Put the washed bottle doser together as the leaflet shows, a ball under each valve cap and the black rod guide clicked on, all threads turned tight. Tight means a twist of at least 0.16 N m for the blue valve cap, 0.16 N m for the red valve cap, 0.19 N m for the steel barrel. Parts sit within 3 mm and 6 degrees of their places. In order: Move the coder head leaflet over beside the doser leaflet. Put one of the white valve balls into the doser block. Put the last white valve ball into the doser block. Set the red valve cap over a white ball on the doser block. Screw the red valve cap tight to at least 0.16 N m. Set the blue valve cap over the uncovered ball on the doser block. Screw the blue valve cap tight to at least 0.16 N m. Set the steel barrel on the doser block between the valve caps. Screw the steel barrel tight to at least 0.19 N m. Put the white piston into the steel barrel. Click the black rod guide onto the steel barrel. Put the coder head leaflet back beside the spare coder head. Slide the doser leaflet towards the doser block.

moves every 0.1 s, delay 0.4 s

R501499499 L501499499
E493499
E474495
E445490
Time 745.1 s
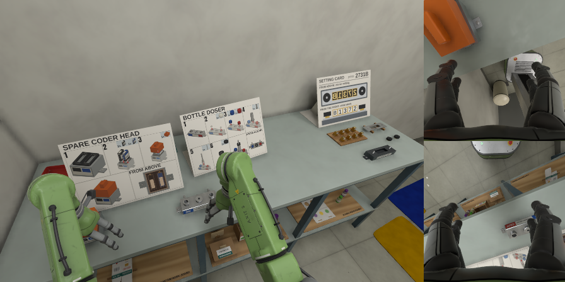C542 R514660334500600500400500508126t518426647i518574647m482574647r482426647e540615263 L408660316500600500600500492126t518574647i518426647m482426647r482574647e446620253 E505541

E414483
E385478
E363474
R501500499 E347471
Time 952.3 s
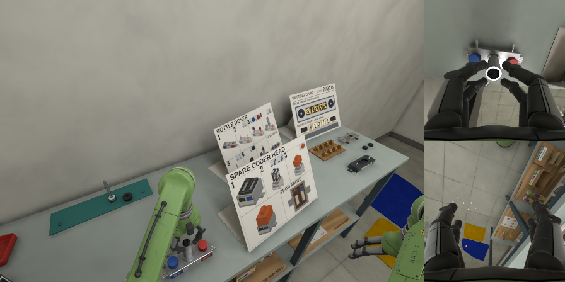C537 R622658311500600500422500563126t518426647i518574647m482574647r482426647e570616257 L479652329500600500582500557024t519520646i518480647m482479647r482520647e457619261 E504536

L485499509499492498500
L471497519497483497500
L461495527496478496500
L456494530496475496500
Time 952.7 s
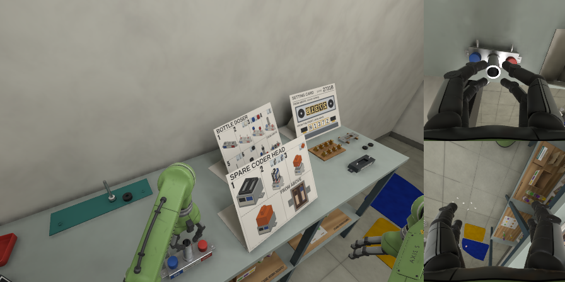C537 R622658311500600500422500563126t518426647i518574647m482574647r482426647e570615257 L479651330501600500582500558024t519520646i518480647m482479647r482520647e457617261 E504536

L454494531497474496500
L454493530498474495500
L454493530498474495500
L454493530499474495500
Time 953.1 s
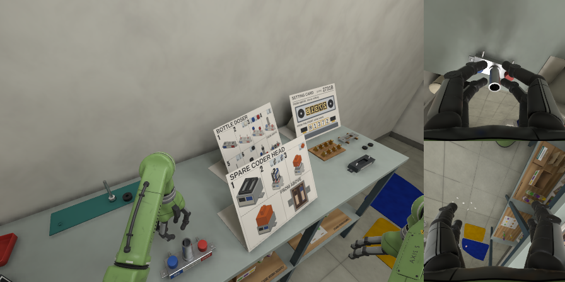C537 R622658311500600500422500563126t518426647i518574647m482574647r482426647e570616258 L467650339506600495564500576024t519520646i518480647m482479647r482520647e454613268 E504536

L454493530500474494500
L455494530500474494500
L455494530501474495500
L455494531502473495500
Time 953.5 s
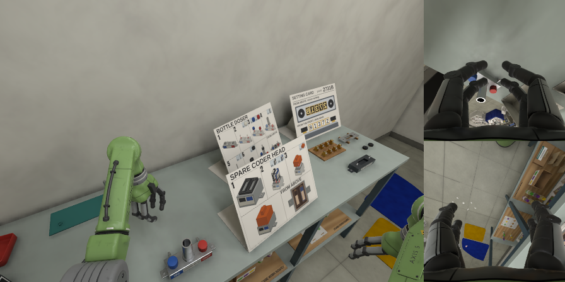C537 R622658311500600500422500563126t518426647i518574647m482574647r482426647e571615257 L447648352516599494530501595024t519520646i518480647m482479647r482520647e447607280 E504536

L455495530502473495500
L455495530503474495500
L455496530504474495500
L456496530504473495500
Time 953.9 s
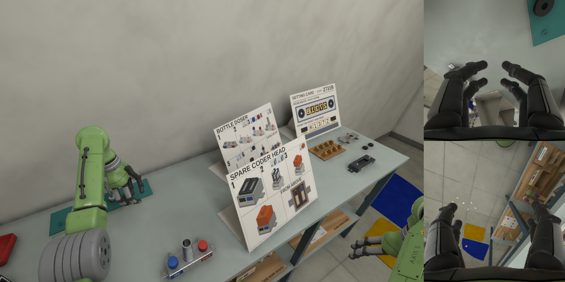C537 R622658311500600500422500563126t518426647i518574647m482574647r482426647e571615257 L426645368527596502487501599024t519520646i518480647m482480647r482520647e433601294 E504536

L456498529504473496500
L458502528505474497500
L468507522505479498500
L480511514504486499500
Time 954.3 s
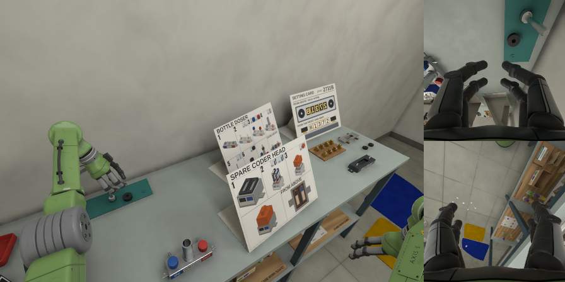C537 R622658311500600500422500563126t518426647i518574647m482574647r482426647e571615257 L407644382532593516450502587024t519520646i518480647m482480647r482520647e421596303 E504536

L491508506503492500500
L498502501
hold
hold
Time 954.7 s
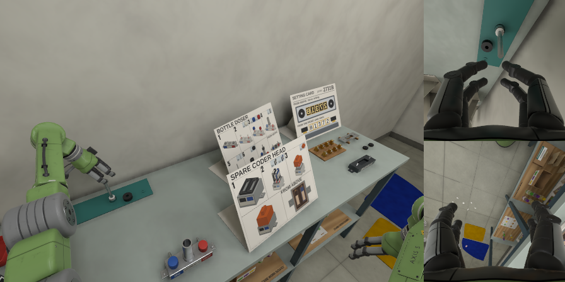C537 R622658311500600500422500563126t518426647i518574647m482574647r482426647e571615257 L394646391530591529428502569024t519520646i518480647m482480647r482520647e414593306 E504536

L501500499500500500500
hold
L501504499t500499500i500502500m500503499r500498500
L502513499t500495499i500507498m500508498r500493498
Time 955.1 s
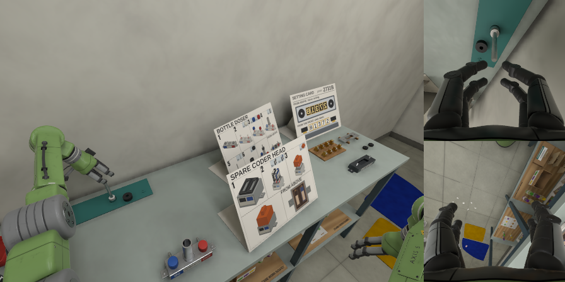C537 R622658311500600500422500563126t518426647i518574647m482574647r482426647e571615257 L392647392528590532425500566024t519520646i518480647m482480647r482520647e413595306 E504536

L502519499t500498500i500502500m500502500r500498500
L501520499t500497499i500504499m500504499r500495499
L501516499t500500501i500498501m500498501r500501501
L501512499
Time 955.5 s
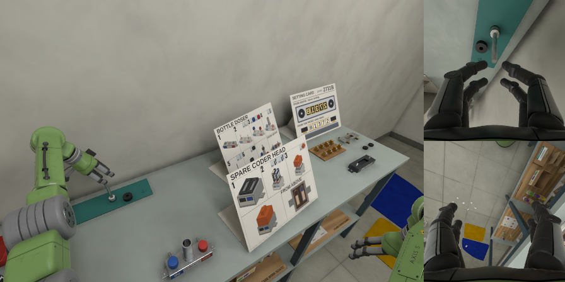C537 R622658311500600500422500563126t518426647i518574647m482574647r482426647e571615257 L392650392528590532425501566020t519519646i518482646m482483646r482518646e413596306 E504536

L501506499i500498501
Lm500499500
Lr500501500
L500499498
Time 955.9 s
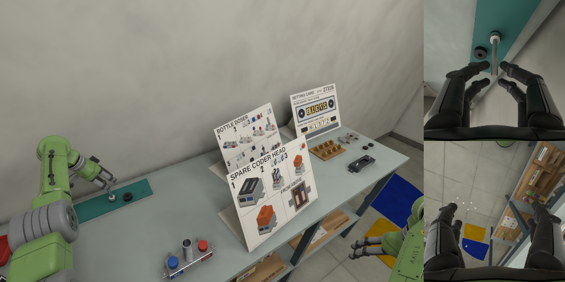C537 R622658311500600500422500563126t518426647i518574647m482574647r482426647e571615257 L392657392529590532425501566017t519517646i518484646m482484646r482516646e413599306 E504536

hold
hold
L501499499
L502498499
hold
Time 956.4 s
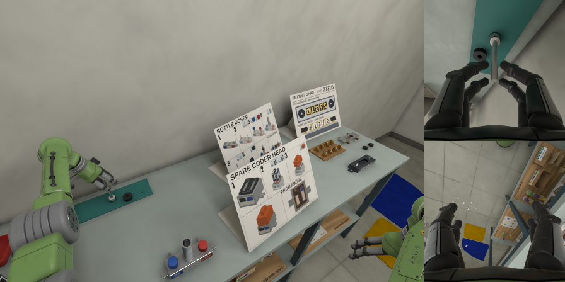C537 R622658311500600500422500563126t518426647i518574647m482574647r482426647e571615257 L392658392528590532425501566019t519517647i518482647m482482647r482517647e413600306 E504536

hold
L501499498
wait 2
L500499498
L499498498
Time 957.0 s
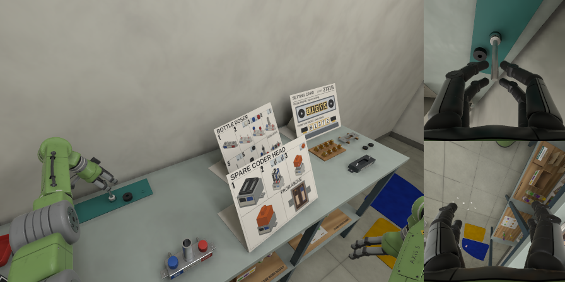C537 R622658311500600500422500563126t518426647i518574647m482574647r482426647e571615257 L393658392528590532425501566019t519517647i518482647m482482647r482517647e414600306 E504536

hold
hold
hold
Lt500494500i500506500m500505500r500495500
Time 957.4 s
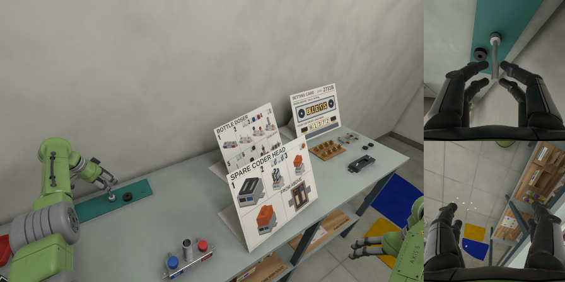C537 R622658311500600500422500563126t518426647i518574647m482574647r482426647e571615257 L392658392528590532425500566019t519517647i518482647m482482647r482517647e414600305 E504536

hold
Lt500494500i500506500m500505500r500495500
Li500506500m500505500r500495500
Lt500499499i500501499m500505500r500495500
Lm500505500r500495500
Lm500505500r500494500
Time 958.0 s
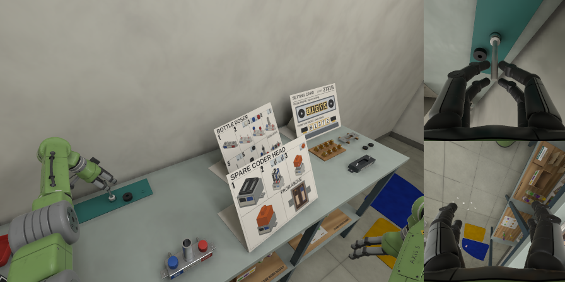C537 R622658311500600500422500563126t518426647i518574647m482574647r482426647e571615257 L392658392528590532425501566010t519512647i518486647m482486647r482514647e414600305 E504536

Lt500496498i500506498m500503498r500497498
Lt500491497i500514495m500510495r500491495
Lt500487494i500520491m500516491r500484491
Lt500485494i500521491m500517491r500483491
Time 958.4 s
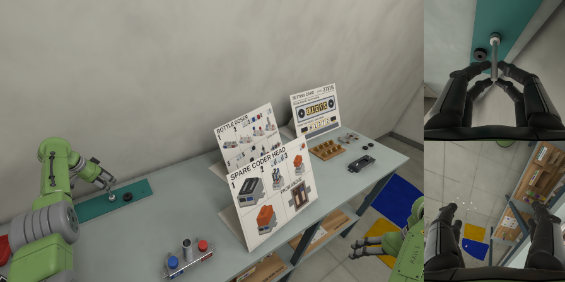C537 R622658311500600500422500563126t518426647i518574647m482574647r482426647e571615257 L392658392528591532425501566010t519512647i518486647m482492647r482508647e414600306 E504536

hold
hold
L505486495i500521490
L511473491
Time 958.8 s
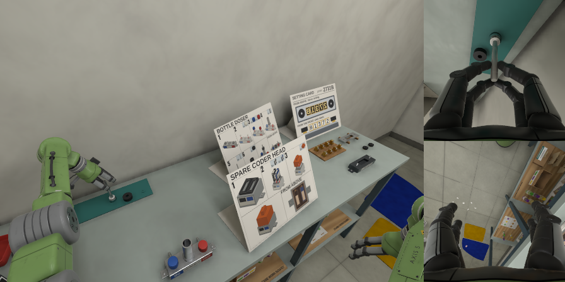C537 R622658311500600500422500563126t518426647i518574647m482574647r482426647e571615257 L392658392528590532425501566007t519511647i518488646m482494645r482506645e414600305 E504536

L523470483
L535472475
L541475470
L543478470
